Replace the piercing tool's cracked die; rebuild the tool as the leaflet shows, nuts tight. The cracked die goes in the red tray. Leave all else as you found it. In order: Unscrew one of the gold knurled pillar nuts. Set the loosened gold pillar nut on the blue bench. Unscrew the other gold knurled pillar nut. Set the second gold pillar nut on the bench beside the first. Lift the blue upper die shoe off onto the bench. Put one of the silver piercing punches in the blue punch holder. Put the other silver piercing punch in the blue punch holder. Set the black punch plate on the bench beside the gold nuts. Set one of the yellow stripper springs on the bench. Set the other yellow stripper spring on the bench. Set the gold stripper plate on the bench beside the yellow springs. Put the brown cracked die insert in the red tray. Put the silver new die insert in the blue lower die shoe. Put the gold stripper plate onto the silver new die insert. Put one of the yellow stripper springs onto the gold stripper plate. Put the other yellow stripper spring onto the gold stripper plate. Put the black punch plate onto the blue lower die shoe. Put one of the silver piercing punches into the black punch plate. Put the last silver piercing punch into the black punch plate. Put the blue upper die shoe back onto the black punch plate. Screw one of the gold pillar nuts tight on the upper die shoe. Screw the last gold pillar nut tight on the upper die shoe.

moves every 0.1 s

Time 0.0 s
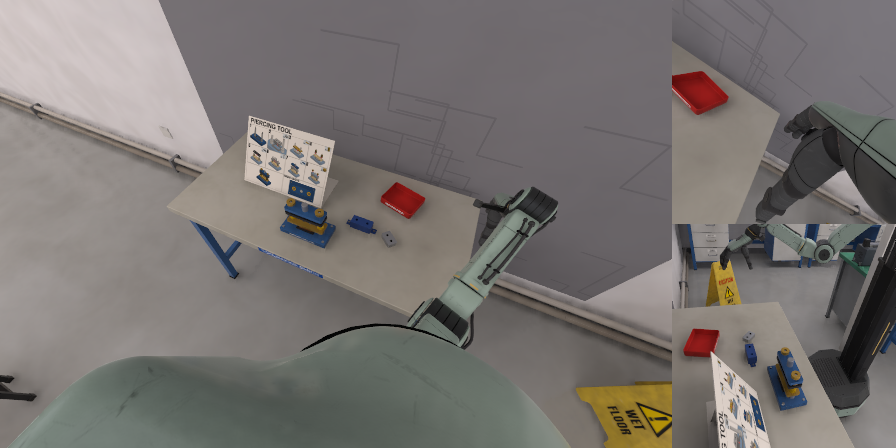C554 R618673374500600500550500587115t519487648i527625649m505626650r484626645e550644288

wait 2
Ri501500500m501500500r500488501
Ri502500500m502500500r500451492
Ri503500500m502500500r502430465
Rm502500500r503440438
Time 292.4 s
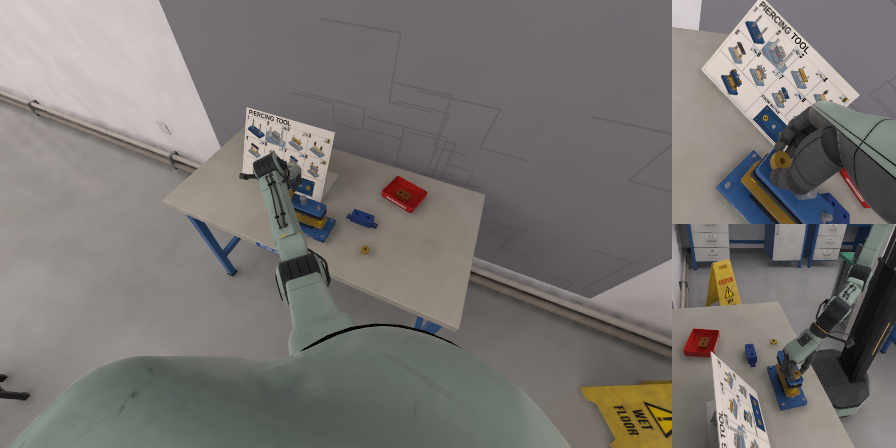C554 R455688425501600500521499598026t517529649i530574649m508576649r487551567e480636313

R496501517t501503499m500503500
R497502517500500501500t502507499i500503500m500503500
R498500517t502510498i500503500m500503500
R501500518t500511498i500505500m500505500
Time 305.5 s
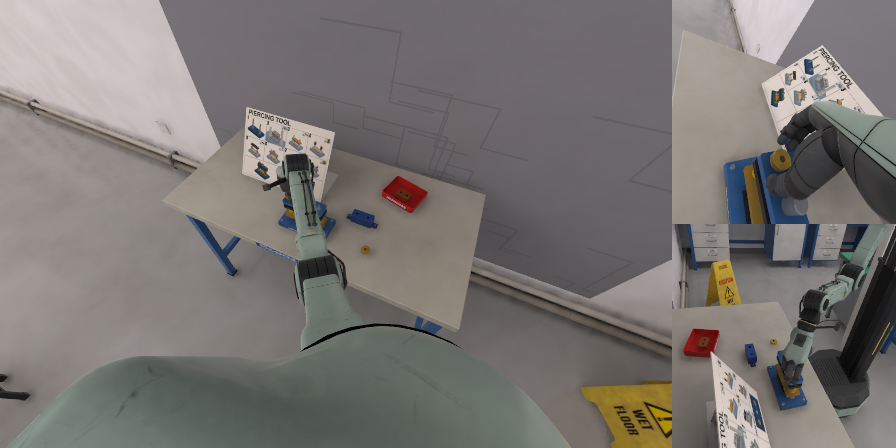C554 R456689423500600500463500593050t520522649i531591650m508591649r487549580e490638312

Ri500496500m500496500
Rt499504500i500496501m500496501
Rt499504500i500496501m500496501
Rt500504500i500496500m500495500
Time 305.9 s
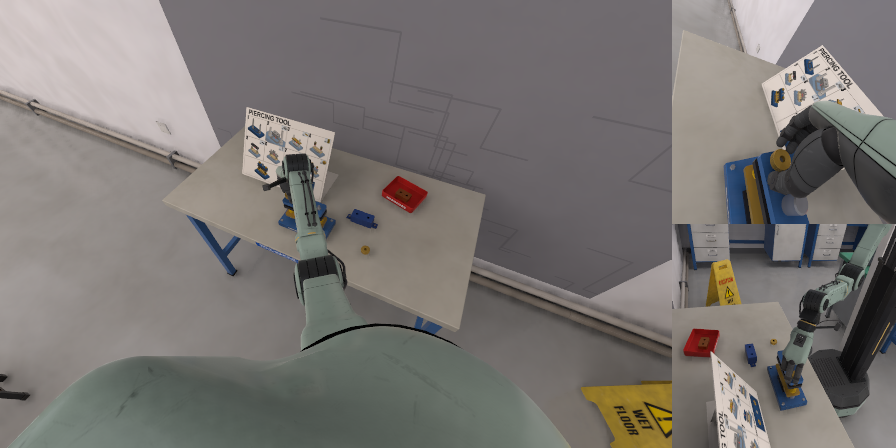C554 R456689423500600500463500593040t519526649i531586650m508586650r487549580e490638312

Rt500504500i500494500m500494500
Rt500505500i500494500m500494500
Rt500505500i500495500m500495500
Rt500505500i500494500m501494500
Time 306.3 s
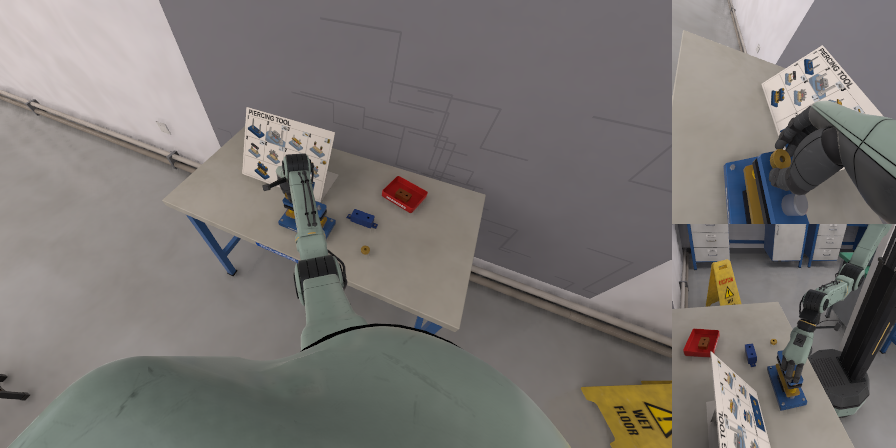C554 R456689423500600500463500593030t519531649i531580650m508580650r487549580e490638312

Rt500501499i500498499m500499499
Rt502518495i499490497m500491496r500500498
Rt504535487i497483494m499484492r500500496
Rt505544481i497478492m499479490
Rt505542482r500500496
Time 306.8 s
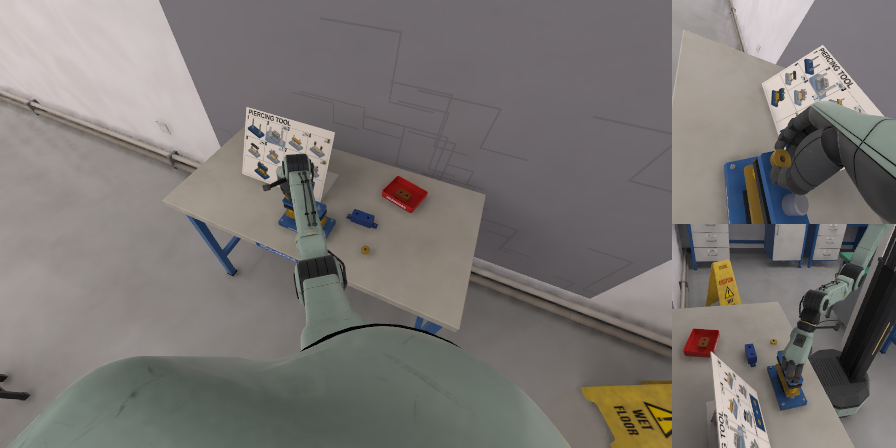C554 R456689423500600500463500593024t519534648i531577650m508577649r487549576e490638312

Rt506542482i497478492m499479491r500500497
Rr500500497
Rr500501497
hold
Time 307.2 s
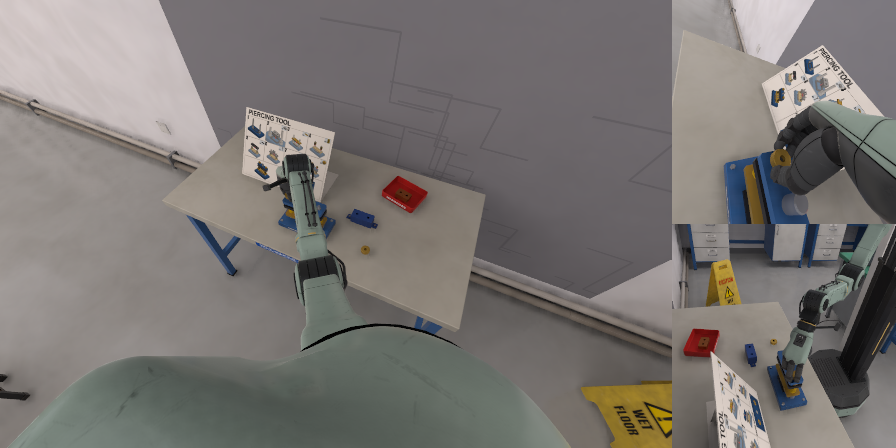C554 R456689423500600500463500593023t519534648i532576650m508577649r487549573e490638312

Rr500501497
R500499500500504500500
R500499500500510500500r500501497
R500499500500518500500
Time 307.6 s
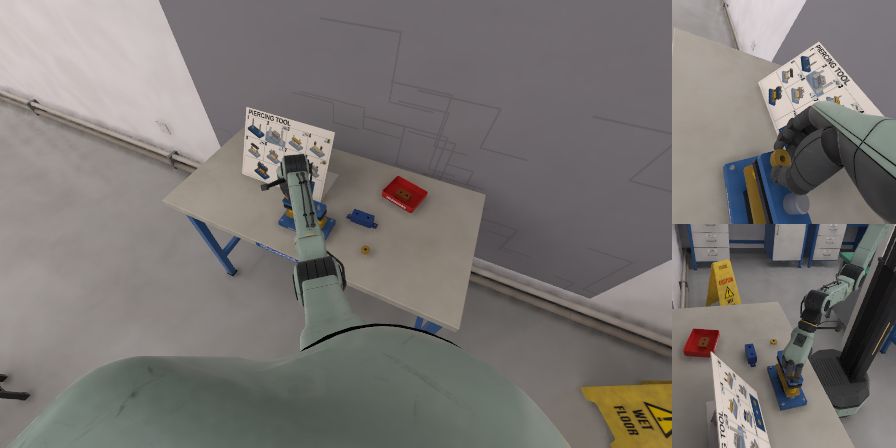C554 R456689423500600500470500595023t519534648i532576650m508577650r487550569e489639312

R500499500500524500500
R500499500500527500500t507542482r500501499
R500499500500528500500
R500499500500528499500
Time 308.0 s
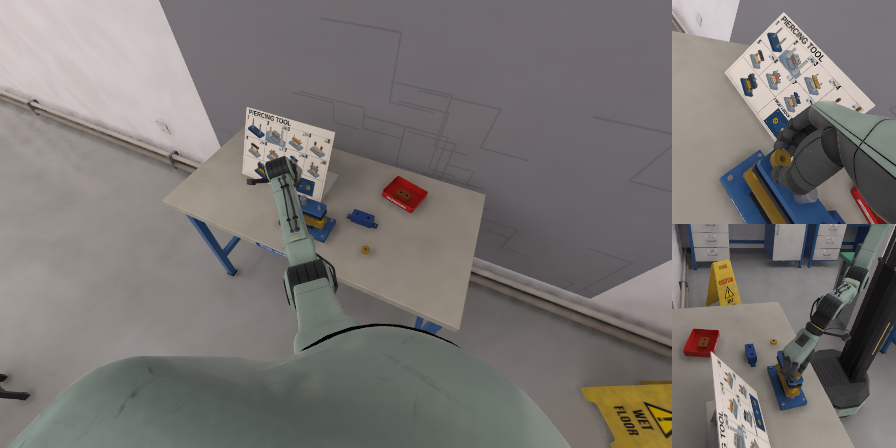C554 R456689423499600500508500600023t518534648i532575650m508578650r487551568e484639310

R500499500500528499500
R501499500500524500500
R501499500500519500500t511542481m499477489
R502499499500513499500
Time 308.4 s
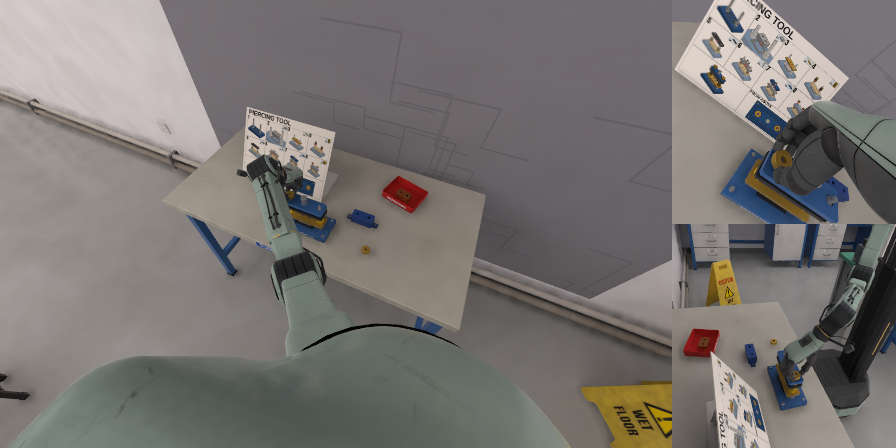C554 R456689423499600501543500590022t514535648i533573649m509579650r487552567e478634313

Rt514542482i495482493
hold
hold
R502499499499507500500t515542482m497476489
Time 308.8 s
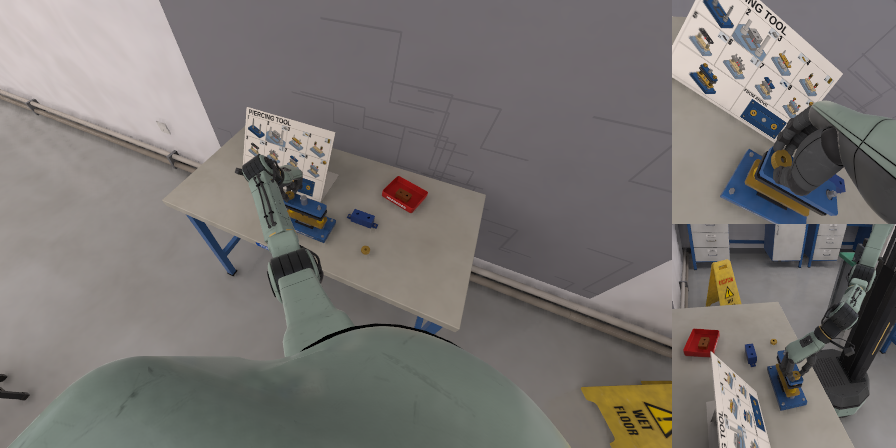C554 R456689423500600501547499588023t515535648i532574649m510579650r487552567e477633313

R502499499499515500500
R502499499499521500500t515542481i495481492
R502499499500525500500
R502500499500523500500
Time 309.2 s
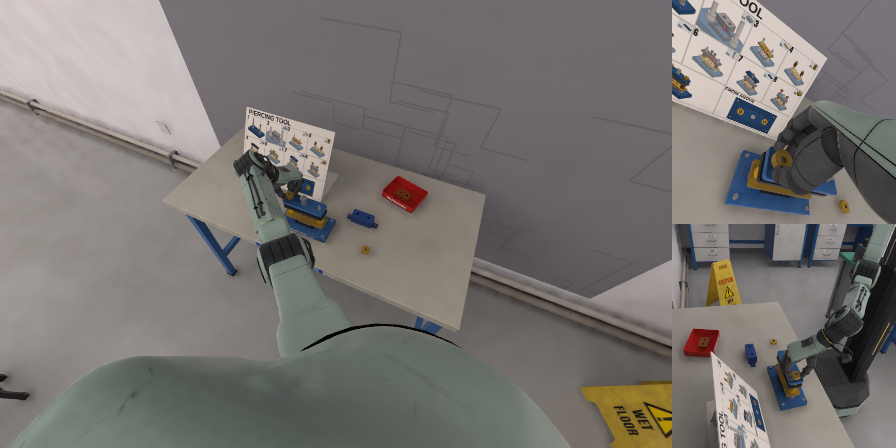C554 R456689423500600501570500572022t517535648i532574649m507578650r487552567e472624319

R502499498499518500500
R503499498499511500500t515543481
hold
hold
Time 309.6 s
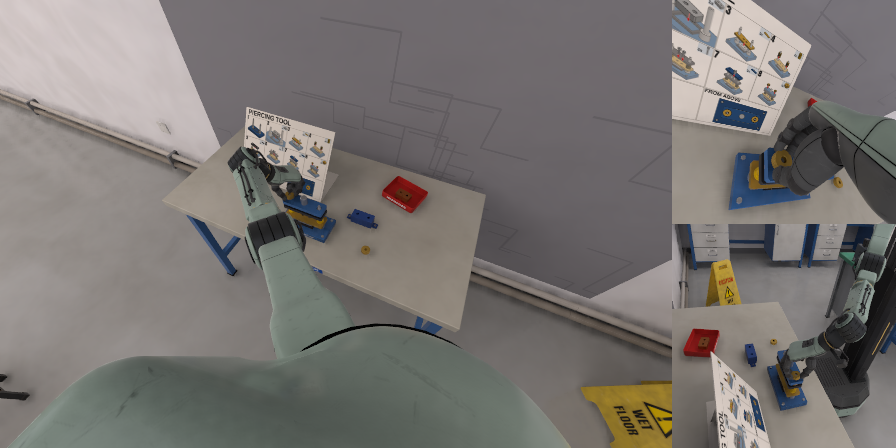C554 R456689423500600501580500559022t516535648i531574649m508578650r487552567e469616324

Rt514535487i497485494m499481491
Rt506514496i498494498m500492497
Rt500499500i499500500m501500500
Ri500501500m500501500
hold
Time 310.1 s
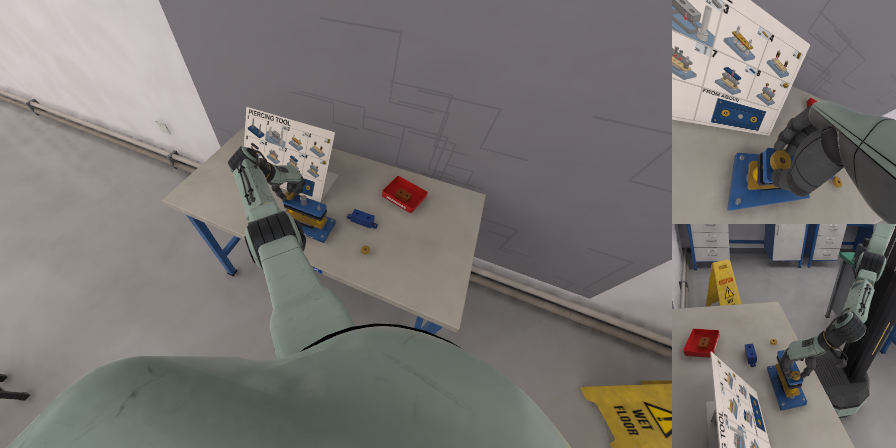C554 R456689423500600501581500559027t515531648i532576650m508579650r487552567e468615324

R500499498t500501500i500501500m499501500
R500495499t500499499i500502499m500503500
R500488499t501495500i499506500m500506500r500499503
R502481499500499500500t503491500i499511500m501509500r500498507
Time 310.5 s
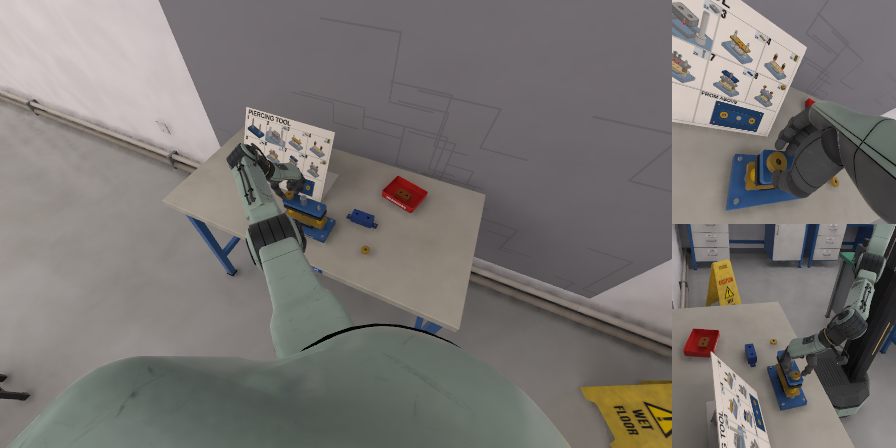C554 R456685423500600500581500559034t516528648i532580649m507583650r487551569e469616323

R504477497m501508500r500497508
R511481493500498500500t502496501m501504500r500498508
R519488489499497500500m500501500
R527498485499497500500t501501500r500500503
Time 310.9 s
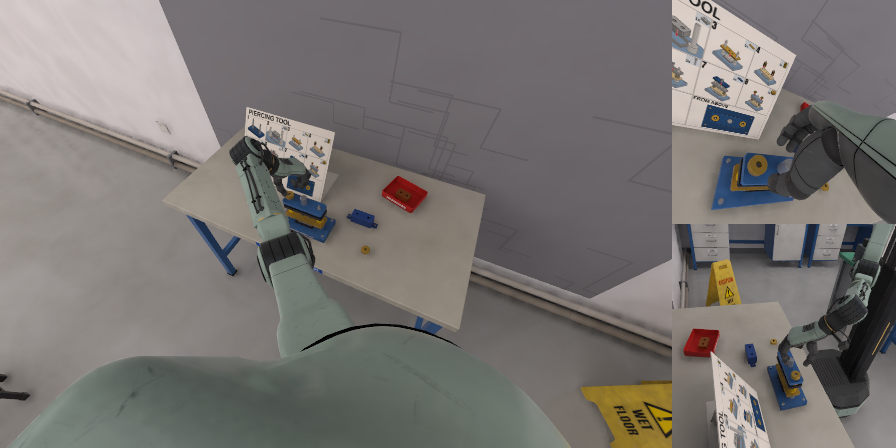C554 R462678419500600501579500561047t518522649i531589650m508589650r487548578e473626318

R533504482500496500500r500500502
R537510479500495500500
R542513478499494500500
R544516476499493500500
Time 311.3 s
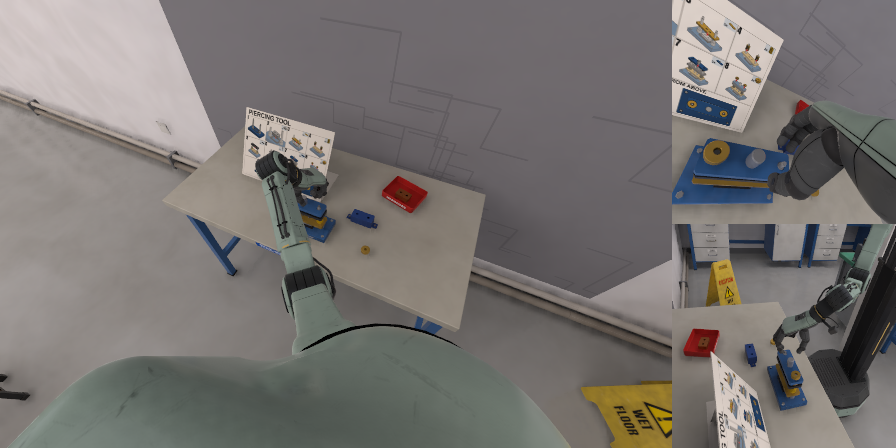C554 R477681411500600500574500567046t519524648i531589650m508589650r487548580e483641307

R544516476500492500500
R544516476500492500500
R544516476500492499500
R543516476500492499500
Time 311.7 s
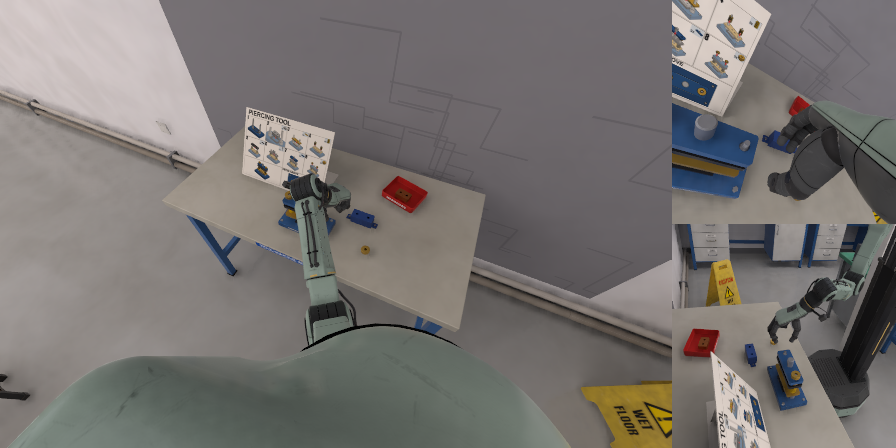C554 R499689399500600501564500577046t519524648i531589650m508589650r487548580e495653292

R543516476499493500500
R543518476499493500500
R542521477500493500500
R538523479500494500500
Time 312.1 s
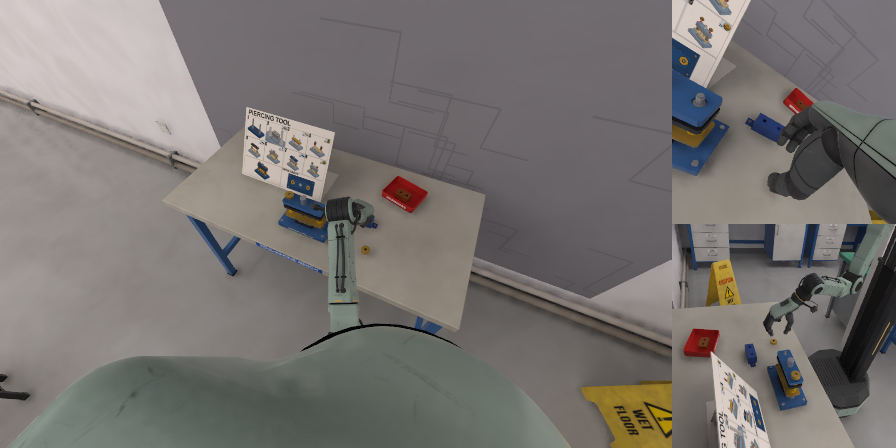C554 R517698388499600500555500583046t519524648i531589650m508589650r487548580e503660279

R532525482500495500500
R524526486500496499500
R516526490500497499500
R509521495
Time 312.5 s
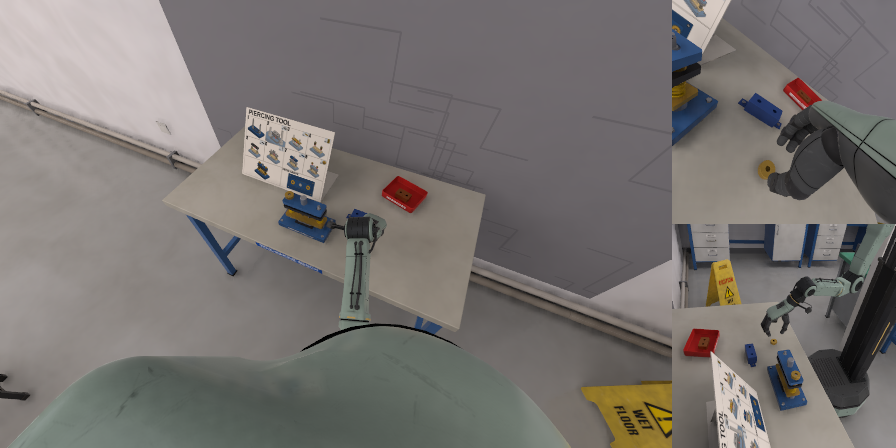C554 R526708383500600500550500586046t519524648i531589650m508589650r487548580e507663270

R504514498
R501508500501500500500
R500504500
hold
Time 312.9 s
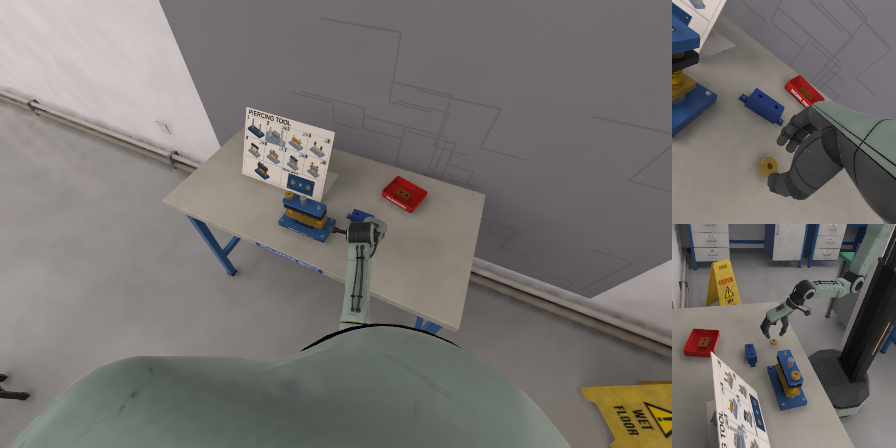C554 R527712383500600501550500587046t519524648i531589650m508589650r487548580e507663269

hold
hold
R500503500
R500508500
R499514500
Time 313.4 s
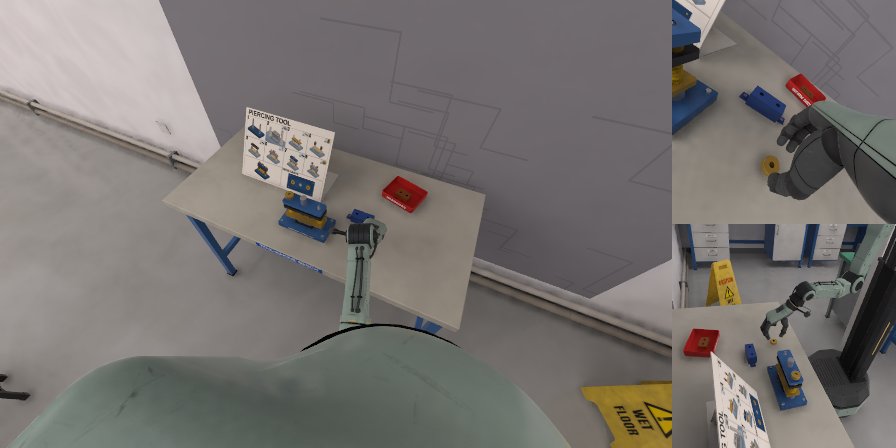C554 R527715383500600500550500587046t519524648i531589650m508589650r487548580e507663269

R499518500
R500518500
R500515500500500500500
R500510500
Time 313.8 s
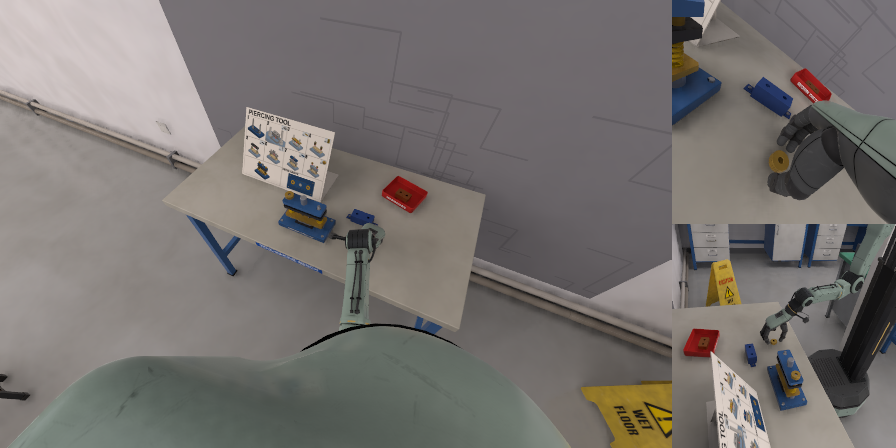C554 R527722383500600500550500587046t519524648i531589650m508589650r487548580e507663269

R500507500
hold
hold
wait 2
Rt500503500i500497500m500496500
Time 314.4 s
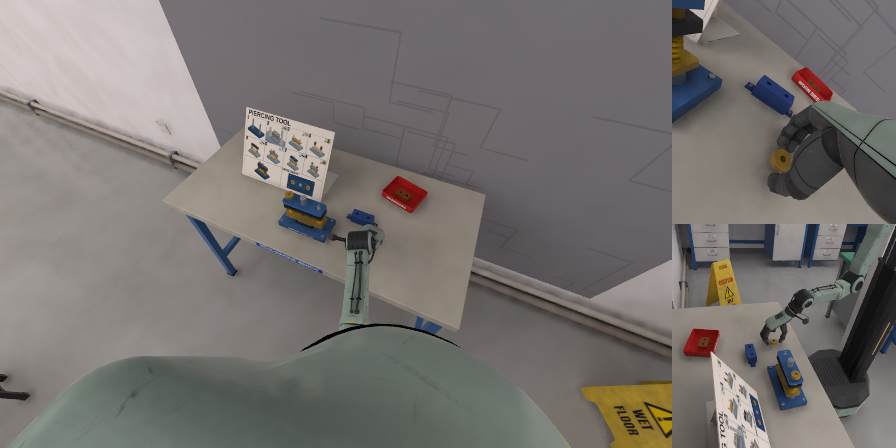C554 R527723383500600500550500587046t519524648i531589650m508589650r487548580e507663269

Rt500504500i500496500m500495500
Rt500504500m500495500
Rt500504500i500496500m500495500
Rt500503500i500496500m500495500
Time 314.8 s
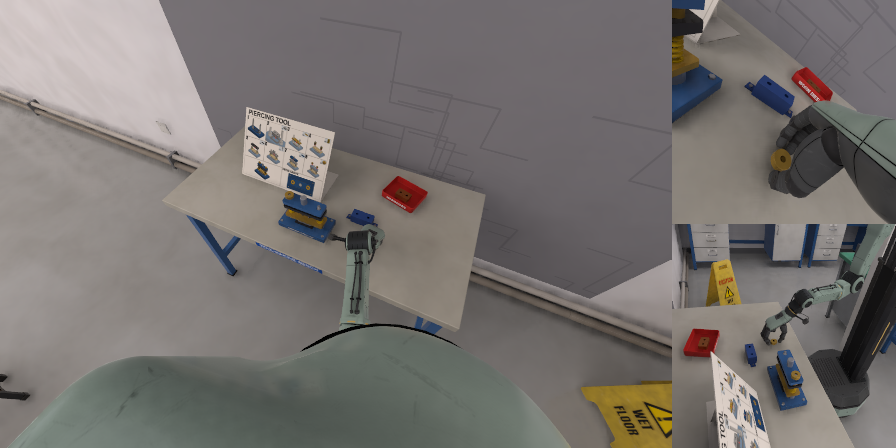C554 R527723383500600500550500587037t519528648i531584650m508583650r487548580e507663269

Rt500503500m500495500
Rt500504500i500496500m500495500
Ri500496500m500499499
Rt500504500i500496500
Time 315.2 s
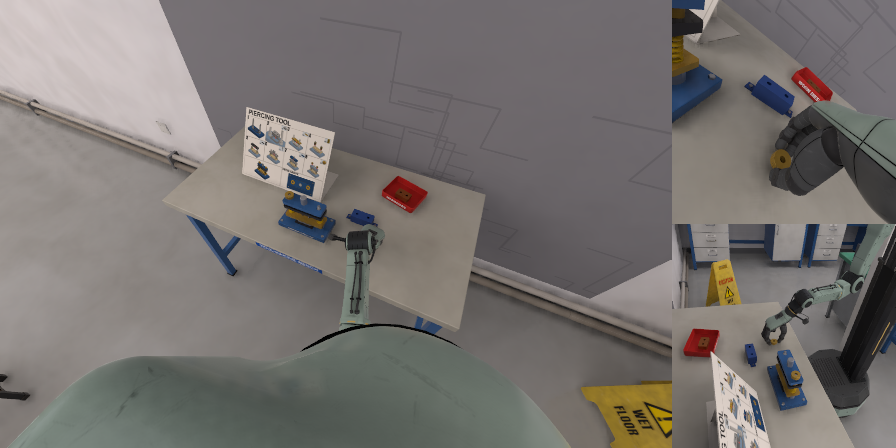C554 R527723383500600500550500587029t519531649i531579650m508579650r487548580e507663269

Rt500499500i500496500
Ri500496500
Rt501507499i499498500m500497500r500500499
Rt501515497i499496499m500494499r500500496
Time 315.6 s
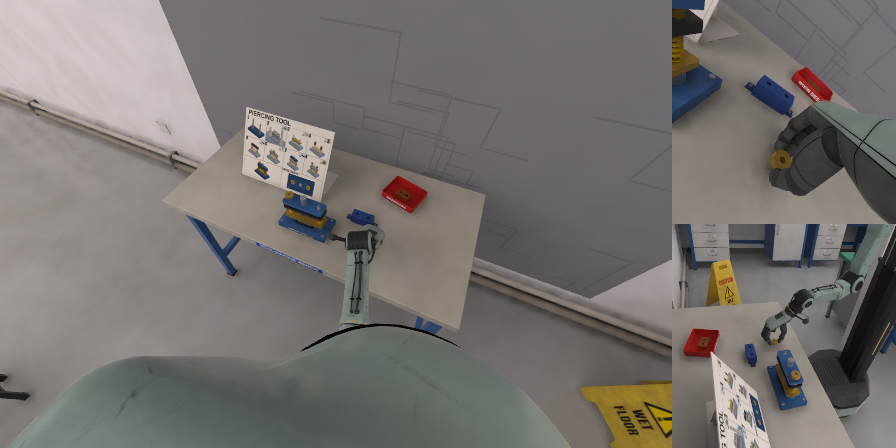C554 R527723383500600500550500587028t519531649i531576650m508579649r487548580e507663269

Rt501513497i499498499m500496499
Rt501512497i499496498m500495498r500500496
R500497500t501512497i499494498r500500497
R500492500500499500500t501513497i499492498m500492497r500500497
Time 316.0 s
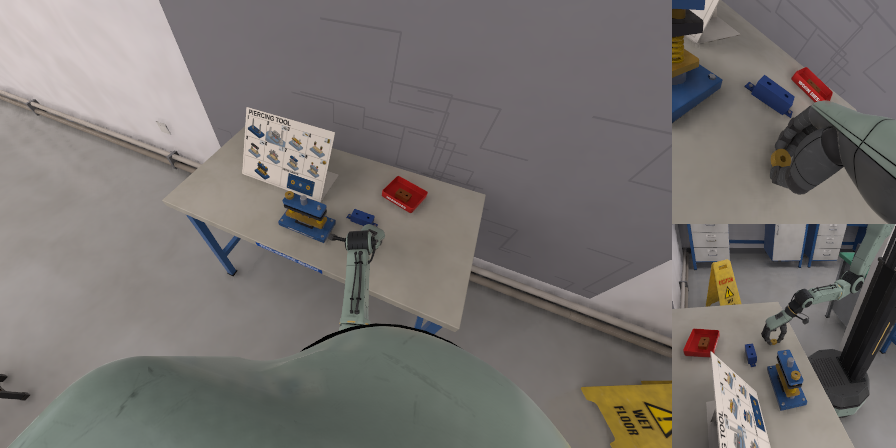C554 R527723383500600500550500587025t520534648i531578650m508579650r487548575e507663268

R499482501500497500500r500500497
R498471502500494500500t501514496r500501497
R493463504500490500500t501516496r500501497
R487459508500486500500t501518495i499492498m499491497r500501497
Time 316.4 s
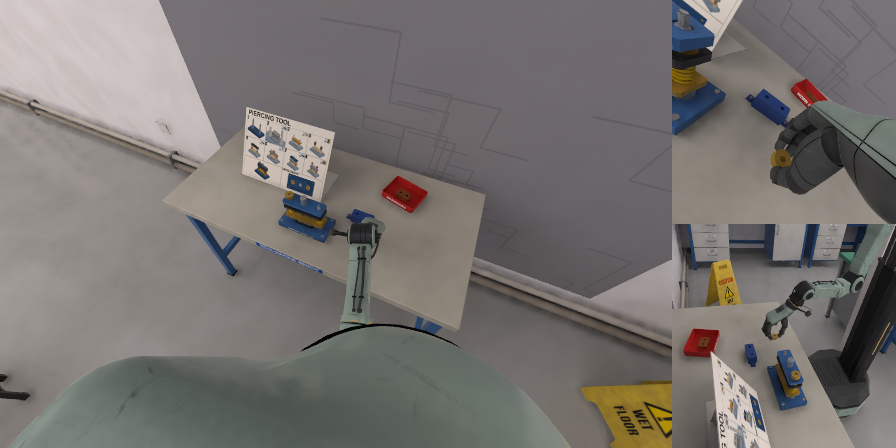C554 R526711384500600501542500591025t520534648i531577650m508578649r487549571e507663269

R482460512500483500500i499491498r500501497
R478465514499482500500
R475471515499482500500t502518495i498491497r500502499
R473475517500482501500
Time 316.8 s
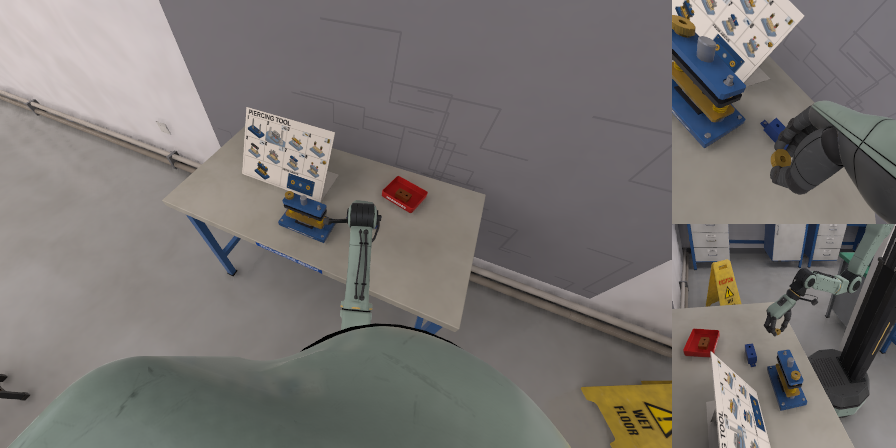C554 R516696389501600500516500599024t519534648i531577650m508578650r487550568e507661276

R472478517500482501500
R471481517500482501500
R469483519500482501500
R468484520500482500500
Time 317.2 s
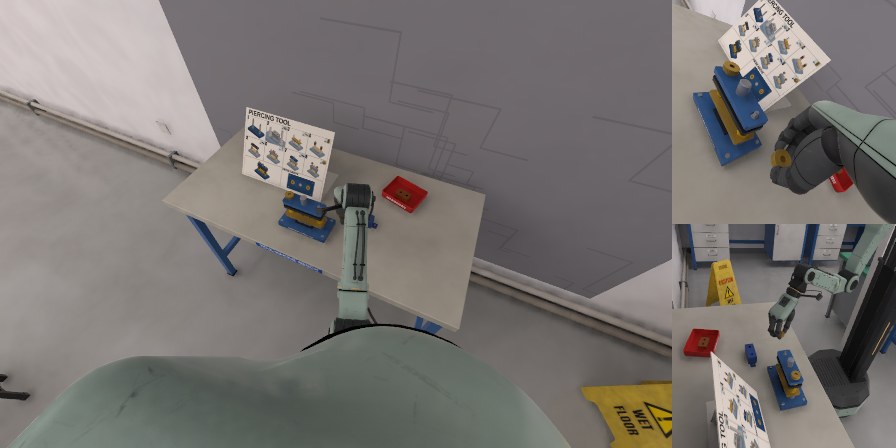C554 R503687397500600500488500599024t519534648i531577650m507578650r487552568e507657286

R467486520500484500500
R467488519500486501500
R471490518501488501500
R475494515501491501500
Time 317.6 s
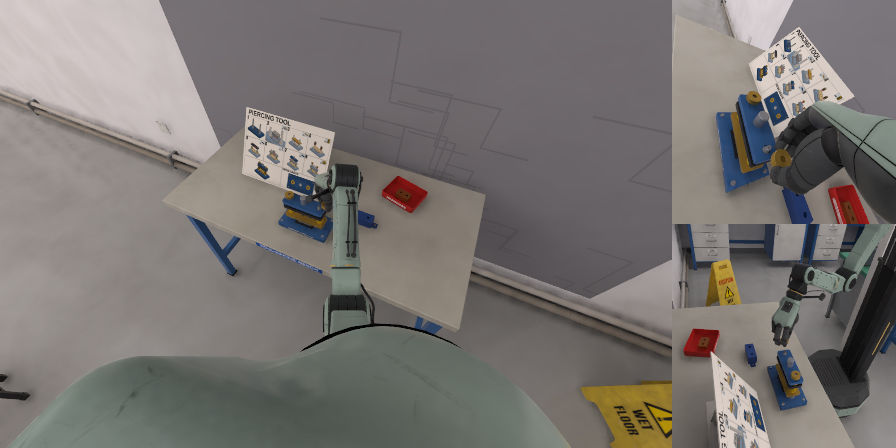C554 R489682406500600500466500594024t519534648i531577650m507578650r487552568e504651297

R482499511500494501500
R490504506500496500500
R497505502501498500500
hold
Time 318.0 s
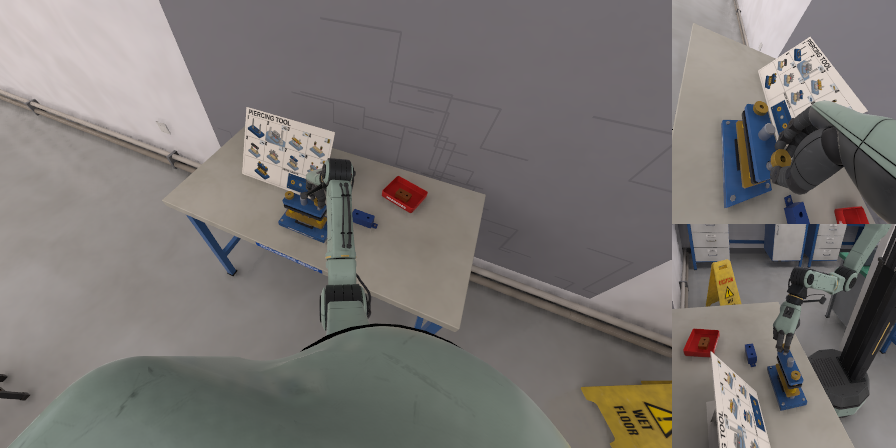C554 R484683409500600500459500591024t519534648i531577650m507578650r487552568e503649301

hold
hold
R500500500
R500502500
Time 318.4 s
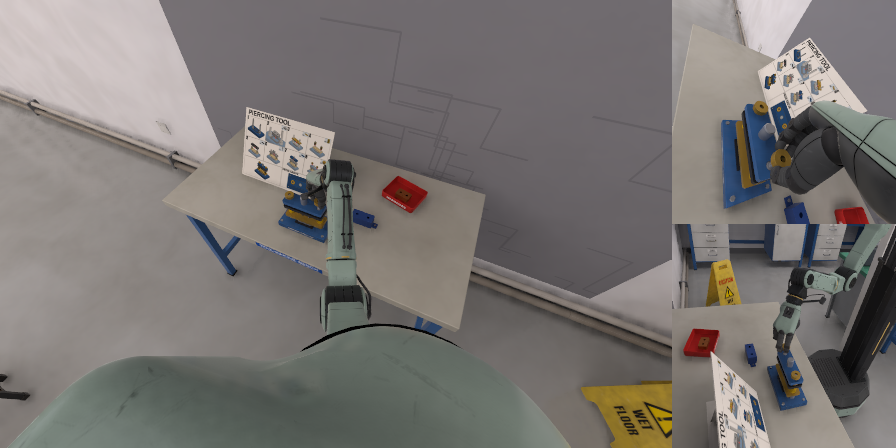C554 R484683409500600500460500591024t519534648i531577650m507578650r487552568e503649300

R499504500
R499506499501500499500
R500507499
R500506500
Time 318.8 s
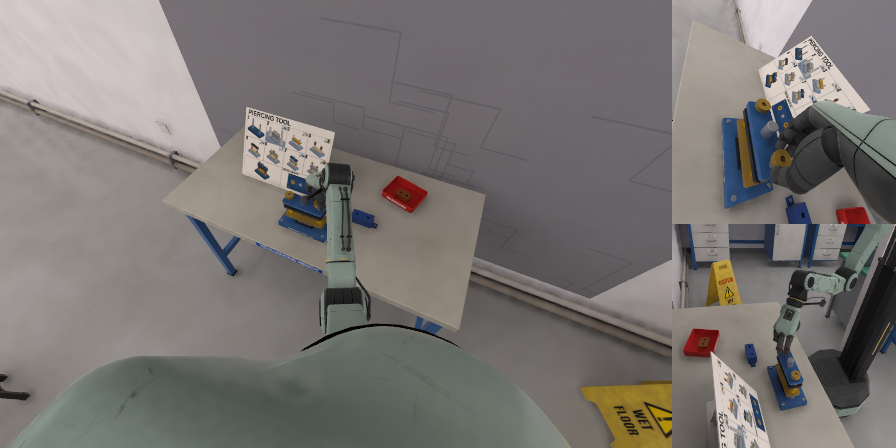C554 R484686409501600501460499591024t519534648i531577650m507578650r487552568e502650299

R500505500
R500503500500505500500
R500501500500514500500
R500500500500522500500
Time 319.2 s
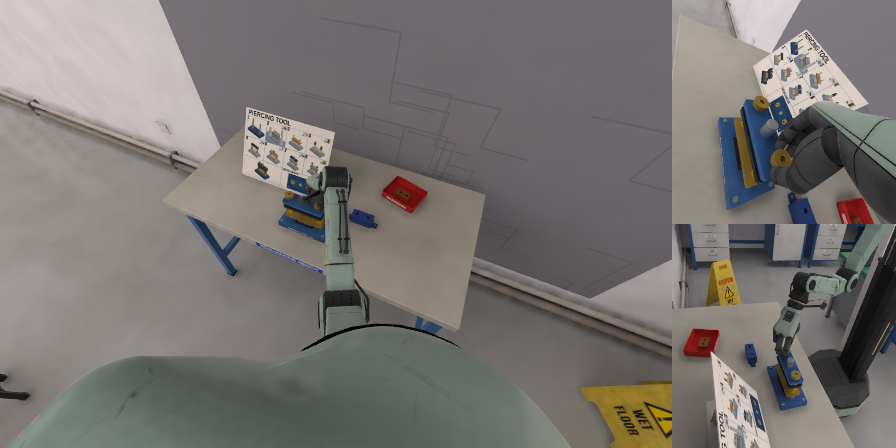C554 R484688409501600501469499595024t519534648i531577650m507578649r487552568e501650298

R500500500500528500500
R500501500500530500500
R500500500500527500500
R500500500500521499500
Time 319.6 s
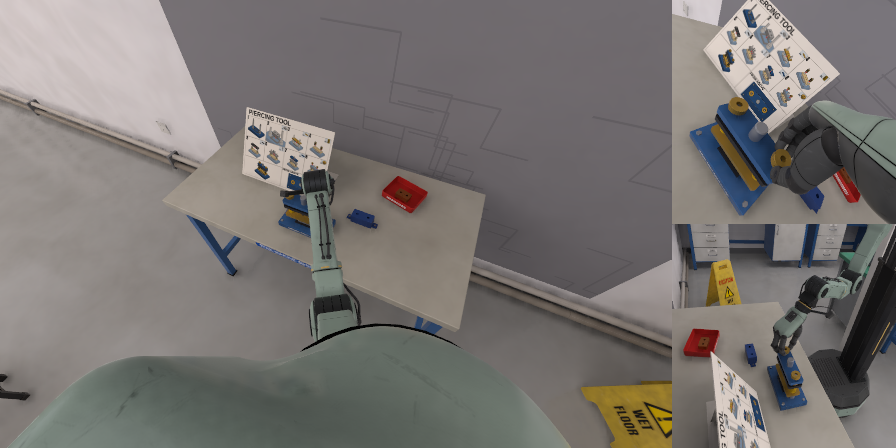C554 R484688409500600501511499599024t519534648i531577650m507578649r487552568e497652296

R500500500500511499500
hold
hold
R499501505500500500500t501513497i499494499m500493498
